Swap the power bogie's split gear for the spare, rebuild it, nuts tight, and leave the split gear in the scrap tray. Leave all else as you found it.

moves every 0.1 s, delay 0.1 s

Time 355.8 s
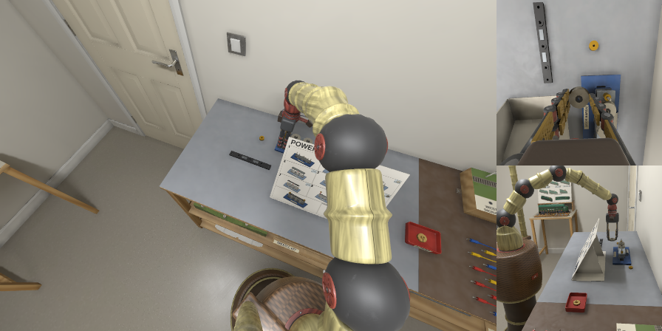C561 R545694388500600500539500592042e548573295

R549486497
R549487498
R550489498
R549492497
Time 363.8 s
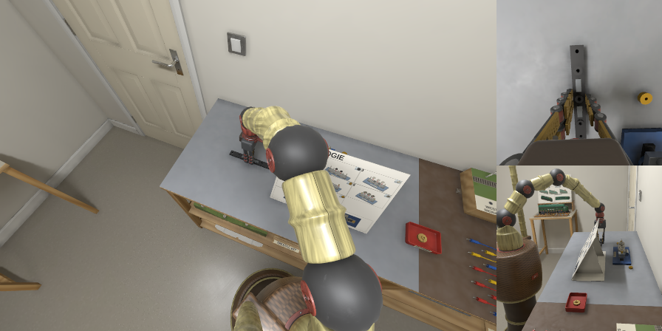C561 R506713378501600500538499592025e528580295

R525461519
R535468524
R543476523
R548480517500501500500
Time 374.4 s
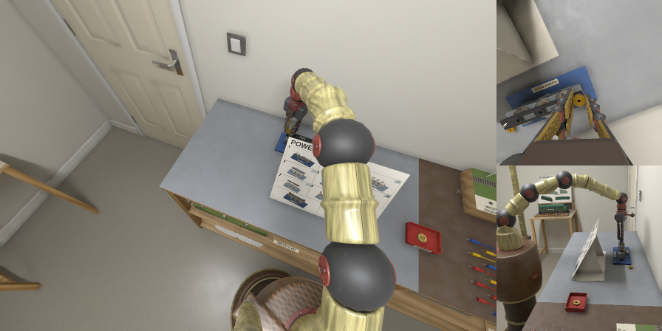C561 R552693403501600500434500575023e551585303

R501498498500558500500
R501498498500558500500
R501498498500558500500
R500499498500558500500
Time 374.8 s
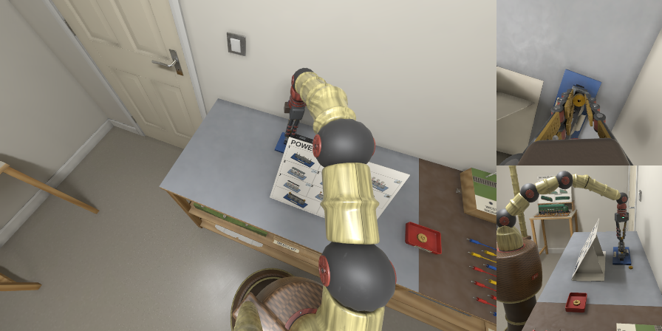C561 R552693403500600500511500599023e551585303

R500499498500558500500
R500499498500558500500
R500499498500558500500
R500499497500558500500
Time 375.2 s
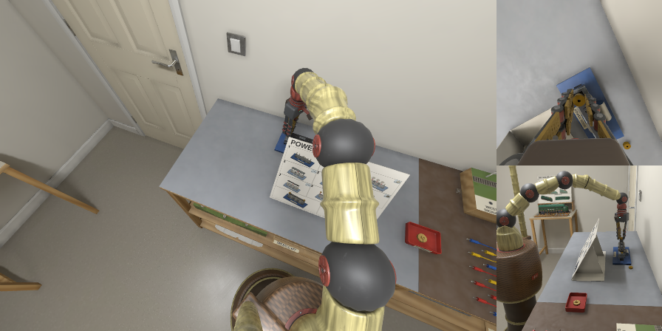C561 R552693403500600501582499558023e551585303

R500499497500558500500
R500499497499558500500
R500499497499558500500
R500499497500558500500
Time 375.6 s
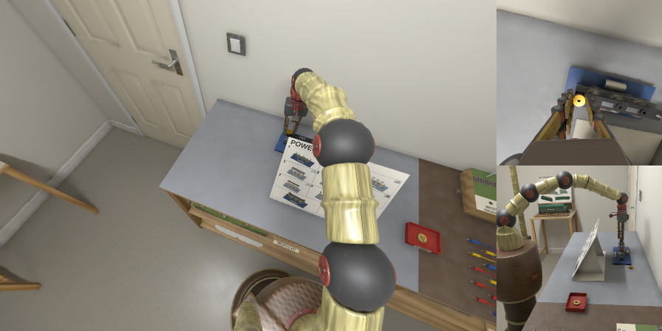C561 R552693403501600500597500477023e551585303

R500499498500558500500
R500499498500558500500
R499499498500558500500
R499499498500558500500
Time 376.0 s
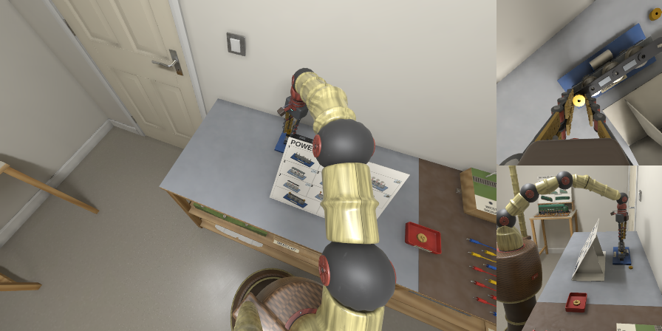C561 R552693403500600500548500412023e551585304

R499499498500558500500
R499499498500558500500
R499499498500558500500
R500499498500558500500
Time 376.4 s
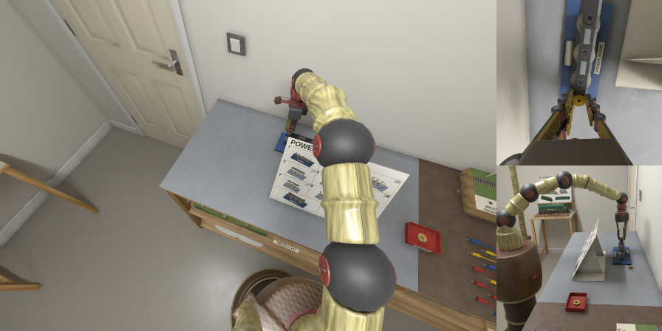C561 R552693403500600500467500406023e551585304

R500499498500558500500
R500499499500554500510
R500499499500536500500
R500499499500516500500
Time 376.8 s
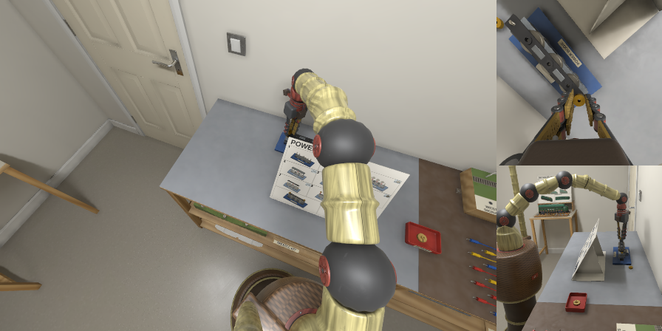C561 R552693403500600500410501457023e551585304

hold
R500498499500501500500
R500498498
hold
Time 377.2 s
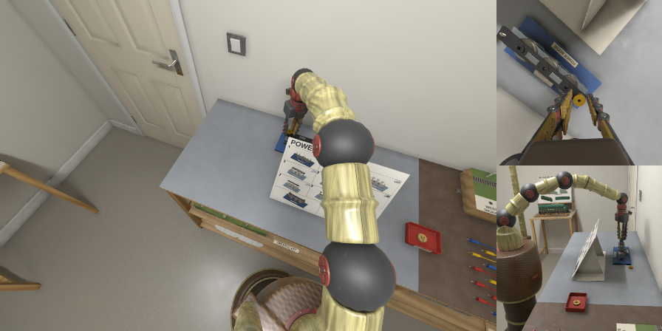C561 R552693403501600500406501465033e551585304

hold
hold
R500498498500476500500
R500498498500453500500
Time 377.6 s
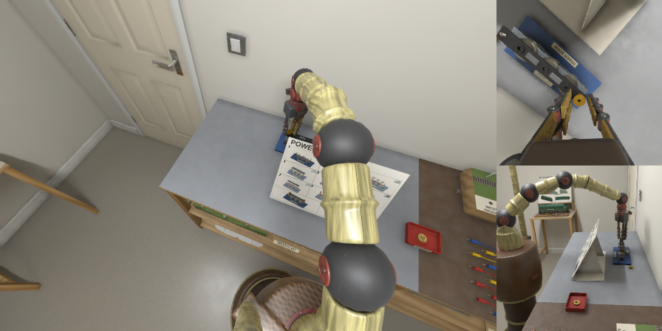C561 R552693403501600500408501462034e551585303

R500498498500443500500
R500498498500442501500
R500497498500442501500
R500497498501442500500
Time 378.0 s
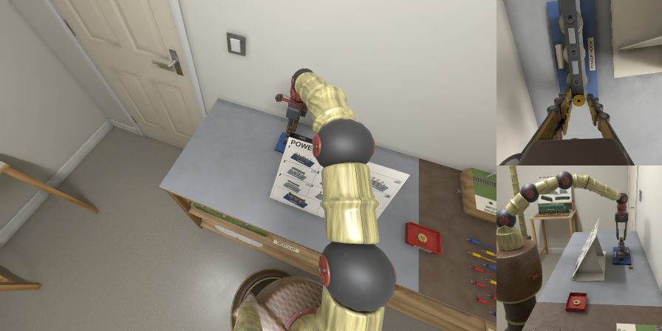C561 R552693403500600500465500406034e551585303

R500497498501442500500
R500498498500442500500
R500499498500442500500
R500499499500442500500
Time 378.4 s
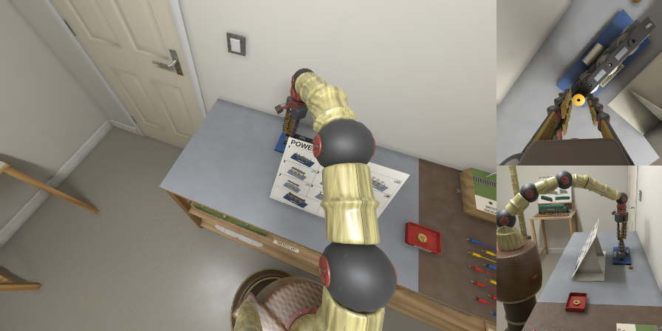C561 R552693403500600500537500407034e551585303

R500497498500442500500
R500497498500442500500
R500497498500442500500
R500498498500442500500
